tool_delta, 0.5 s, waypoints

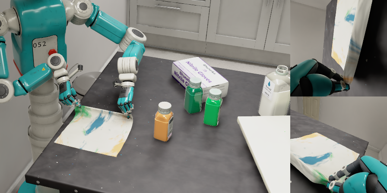R -195 845 1239, 61 79 -11, -17 0 -99, 0, tips 10 25 83, 13 33 83, 4 29 45, -7 27 40, -14 27 36. L -24 846 1192, 38 91 -20, 46 0 89, 0, tips 9 -28 83, 12 -36 84, 4 -29 45, -6 -27 40, -14 -27 36. Camera 888, 2 54 84, 100 -3 0

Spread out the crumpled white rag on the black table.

R484459526500500500500t501508497i499492497m500500500r500500500l500499500 L519540525500500500500t502489497i501510497m500500500r500500500l500500500
